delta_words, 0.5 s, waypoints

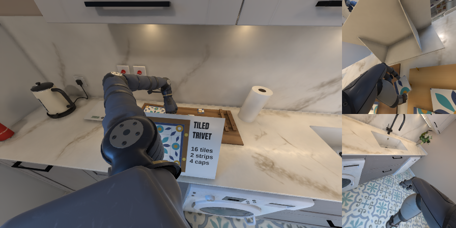R 521 323 -330, 0 100 0, 91 0 41, 96, tips 15 -12 123, 21 106 124, 4 106 125, -13 107 122, -28 104 102. L -16 538 540, 0 100 0, -33 0 94, 27, tips 15 -18 124, 16 -75 126, 6 -45 63, -10 -42 57, -22 -42 51. Base. Head 66 43. Camera 601, 0 68 73, 100 0 0

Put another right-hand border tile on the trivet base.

R right 0 L left 44 down 6 away 7 cw 29 close 15t501485498i501515498m500500501r500500500l500500500
